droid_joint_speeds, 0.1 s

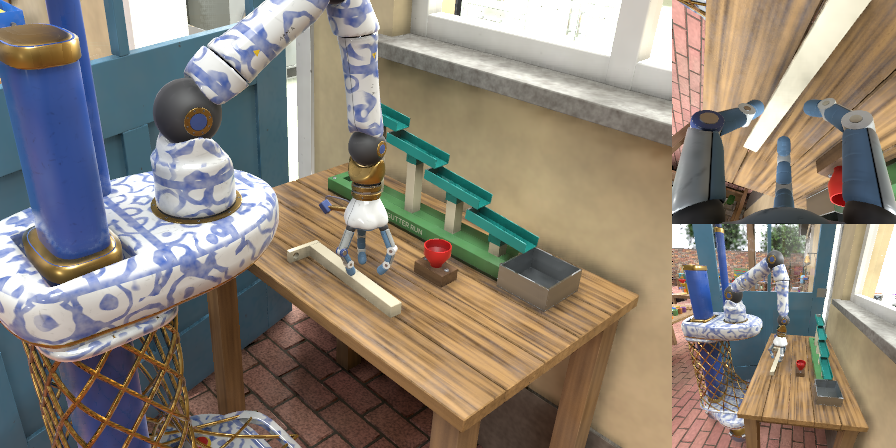R joints 11 48 -5 127 -25 10 15, 368 -116 55, -9 -11 -99, 99 -8 -8, 53, tips 0 -34 147, 30 17 146, -30 17 147. Torso joints 581. Base. Camera -445 -968 800, 57 66 -48, 76 -65 1

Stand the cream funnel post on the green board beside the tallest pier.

[-0.03, 0.26, -0.07, -0.10, -0.01, -0.17, 0.01, 0.63, 0.000, 0.000, 0.000, 0.000, 0.000, 0.000, 0.000, 0.000, 0.000, 0.000, 0.000, 0.000, 0.00]
